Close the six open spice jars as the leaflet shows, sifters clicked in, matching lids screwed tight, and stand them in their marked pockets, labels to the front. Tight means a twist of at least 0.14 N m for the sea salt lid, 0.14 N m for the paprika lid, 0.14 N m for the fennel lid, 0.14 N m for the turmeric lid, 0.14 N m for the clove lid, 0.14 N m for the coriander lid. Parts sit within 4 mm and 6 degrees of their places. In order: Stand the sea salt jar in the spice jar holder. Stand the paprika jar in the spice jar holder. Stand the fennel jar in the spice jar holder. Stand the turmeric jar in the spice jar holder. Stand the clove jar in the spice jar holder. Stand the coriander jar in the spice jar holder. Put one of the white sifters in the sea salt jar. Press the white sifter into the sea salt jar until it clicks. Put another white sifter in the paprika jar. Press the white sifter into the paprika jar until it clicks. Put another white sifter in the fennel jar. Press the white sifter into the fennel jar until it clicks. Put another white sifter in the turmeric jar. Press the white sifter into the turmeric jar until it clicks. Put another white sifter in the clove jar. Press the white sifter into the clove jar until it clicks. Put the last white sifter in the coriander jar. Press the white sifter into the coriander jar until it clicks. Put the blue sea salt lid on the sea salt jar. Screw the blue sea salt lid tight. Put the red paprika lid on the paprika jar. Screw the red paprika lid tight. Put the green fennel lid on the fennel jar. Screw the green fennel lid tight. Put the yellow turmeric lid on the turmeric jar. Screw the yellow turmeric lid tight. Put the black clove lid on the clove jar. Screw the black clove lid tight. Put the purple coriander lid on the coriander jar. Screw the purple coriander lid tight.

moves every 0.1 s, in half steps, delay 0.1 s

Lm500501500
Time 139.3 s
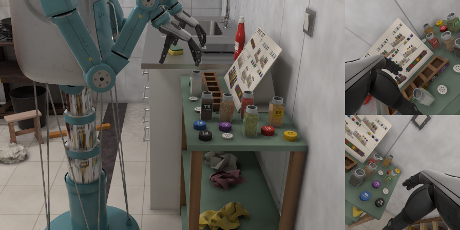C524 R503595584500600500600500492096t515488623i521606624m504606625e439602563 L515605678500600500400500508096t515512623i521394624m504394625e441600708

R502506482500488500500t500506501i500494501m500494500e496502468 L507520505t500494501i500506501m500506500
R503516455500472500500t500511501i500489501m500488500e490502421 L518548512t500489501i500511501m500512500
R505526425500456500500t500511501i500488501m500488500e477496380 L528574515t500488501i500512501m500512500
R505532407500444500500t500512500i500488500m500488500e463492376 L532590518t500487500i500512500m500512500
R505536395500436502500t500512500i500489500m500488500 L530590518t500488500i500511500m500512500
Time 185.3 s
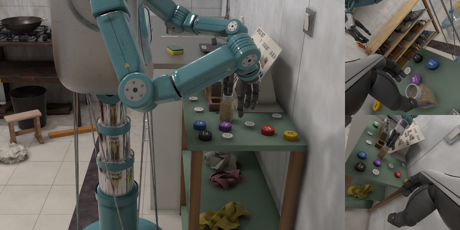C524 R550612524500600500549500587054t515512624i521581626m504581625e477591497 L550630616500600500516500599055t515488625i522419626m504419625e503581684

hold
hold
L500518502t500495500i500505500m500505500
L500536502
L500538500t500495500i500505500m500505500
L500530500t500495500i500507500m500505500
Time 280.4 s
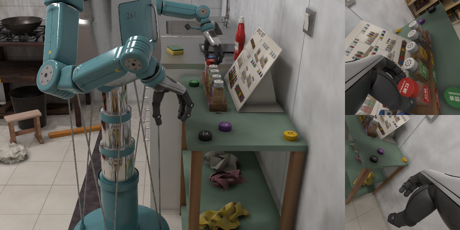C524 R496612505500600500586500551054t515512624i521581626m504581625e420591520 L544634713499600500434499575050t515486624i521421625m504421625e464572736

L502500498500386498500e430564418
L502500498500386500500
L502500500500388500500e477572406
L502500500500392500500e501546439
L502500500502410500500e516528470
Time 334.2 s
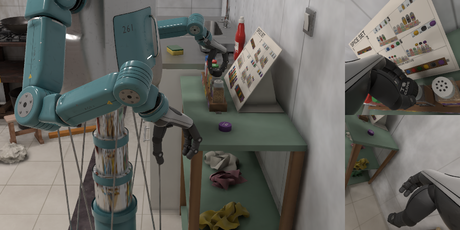C524 R499612456500600500586500551054t515512624i521581626m504581625e422591470 L545628663501600499414500450040t515482624i521427625m504428625e452588665

hold
hold
hold
L502502500
L502504500498500498500
L502506500
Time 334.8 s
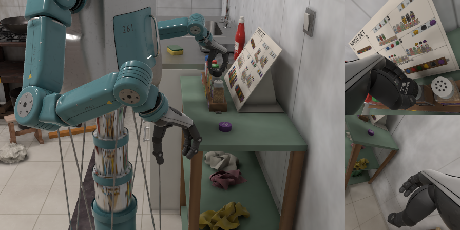C524 R499612456500600500586500551054t515512624i521581626m504581625e422591470 L545629663500600499414500449040t515482624i521427625m504428625e452589665

L500510502t500482496
L500512500
L500512500
L500512500
L500512500
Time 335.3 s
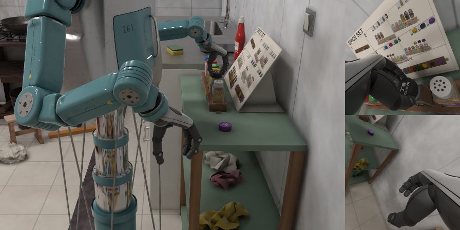C524 R499612456500600500586500551054t515512624i521581626m504581625e422591470 L545631663501600498414500449040t515483624i521428625m504428625e452589664

L500510500
L500508500
hold
L500504500
hold
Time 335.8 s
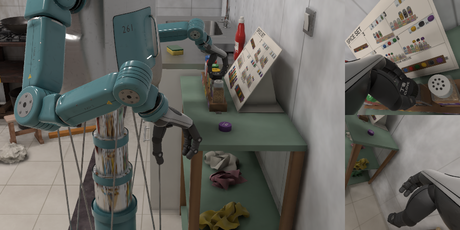C524 R499612455500600500586500551054t515512624i521581626m504581625e422591470 L545633663501600499414500449040t515483624i521428625m504429625e451590663

L500504500500502500500
L500504500500520500500
L500504500500548502500
L500504498500576502500
L498506498500594500500e506410586
L498504498498596500500e524412578
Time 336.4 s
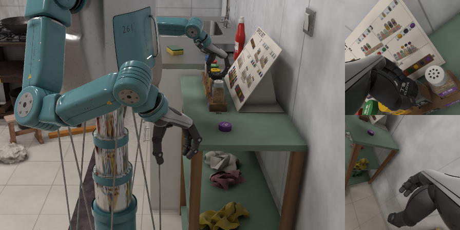C524 R499612456500600500586500551054t515512624i521581626m504581625e422591470 L545633663500600499401500487040t514483624i521428625m504429625e451580674

L498504498498588500500
L498504498500582500500e565404573
L498506500500580500500e557452539
L498504500500582500500e539516503
L498504500500586500500e534556484
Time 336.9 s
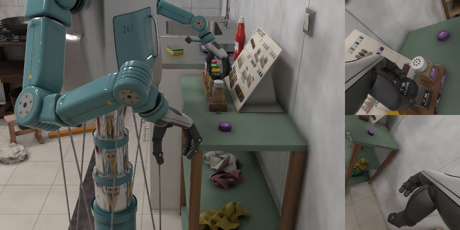C524 R499612456500600500586500551054t515512624i521581626m504581625e422591470 L545633662500600500416500555039t514483624i521428625m504429625e462559692

L498506500500596500500e551574474
L496504498500608502500e577550485
L496504498500616502500
L496504500500618502500
L496504502500618502500
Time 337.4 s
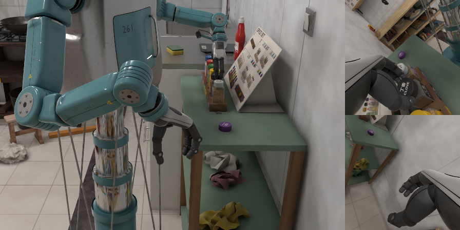C524 R499612456500600500586500551054t515512624i521581626m504581625e422591470 L544634662500600500503500600040t514483624i521428625m504429625e478570689

L496504502500618500500e609456505
L496504502500616500500
L498504502502616500500
L498504502502618500500t502481497i500511498m501505499
L498504504500618502500
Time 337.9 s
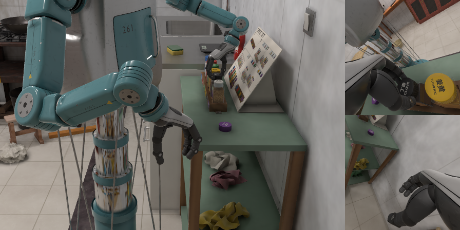C524 R499612456500600500586500551054t515512624i521581626m504581625e422591470 L544634663501600501589499546040t515484624i521429625m504429625e504560690

L498504504500614502500
L500504504500610500500e537474489
L500504502500594500500
L498504502500574500500
L498504502500544500500
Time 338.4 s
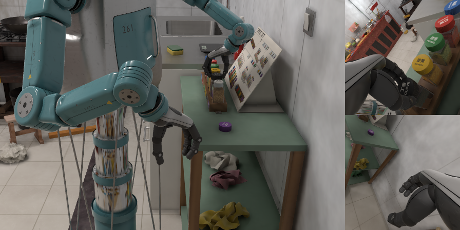C524 R499612455500600500586500551054t515512624i521581626m504581625e422591470 L544634663501600500589499455040t516483624i521428625m505429625e516553686

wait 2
L500502500t500484498i499509498m500504499
L500500500t500494500i500504500m500502500
Lt500501500i500499500m500499500
L498502500500496500500t500501500i500499500
L498502500500472500500t500501500i500498500m500498500
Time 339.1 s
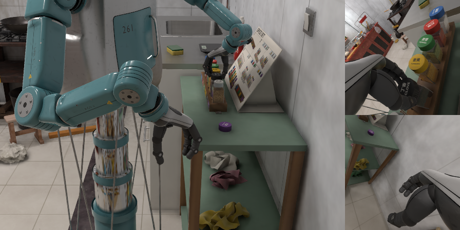C524 R499612456500600500586500551054t515512624i521581626m504581625e422591470 L544634663501600500583500444043t516485625i521427625m504428625e517552686

L498502500500444500500t500502500i500498500m500497500
L498502500500418500500t500503500i500496500m500496500
L500500498500400500500
L500500498500390500500t500501500i500496500m500496500
L500500496498386500500t500498500
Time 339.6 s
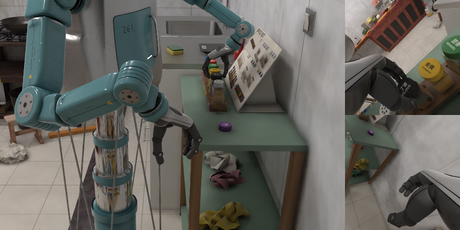C524 R499612456500600500586500551054t515512624i521581626m504581625e422591470 L544634663501600501600499508050t515489624i521423625m504424625e515552687

L500500496498386500500
L500500498500386500500t500498500m500499500
L502500500500386502500
L502498500498386500500t500498500
L502500498500386500500t500499500e385552496
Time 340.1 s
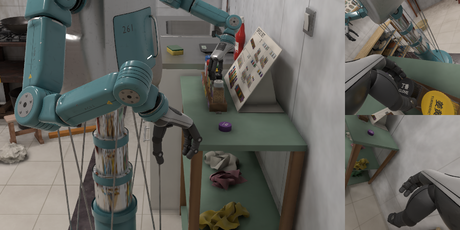C524 R499612456500600500586500551054t515512624i521581626m504581625e422591470 L544634662499600500541500591051t515487624i521421625m504421625e497558692

L502500498500386500500e379562478
L502500498500386500500e381562464
L502500500500386500500e388556453
L502502500500386500500
L502500500500386500500e410542442
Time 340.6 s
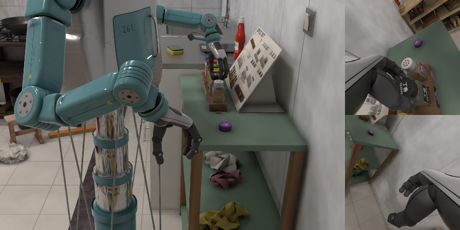C524 R499612456500600500586500551054t515512624i521581626m504581625e422591470 L544634662499600500450500586050t515486624i521421625m504421625e466572686

L502500500500386500500
L504500498500386498500
L504500498500388498500e468572399
L502500500500392500500e490556421
L502500500500408500500e509534457
